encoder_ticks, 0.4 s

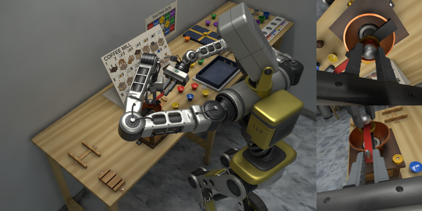R joints 89 10 -95 90 -41 31 -57, 364 206 191, -25 88 -41, 96 27 0, 14. L joints 107 74 -87 122 -75 103 -167, 340 299 207, 0 0 -100, 61 79 0, 23. Torso joints 321. Base. Camera -490 832 1140, 59 -41 -70, -57 -82 0
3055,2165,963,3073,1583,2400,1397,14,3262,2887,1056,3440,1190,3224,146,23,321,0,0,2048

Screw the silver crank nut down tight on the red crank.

3055,2164,964,3072,1583,2402,1396,12,3261,2887,1057,3440,1190,3224,157,38,321,0,0,2048
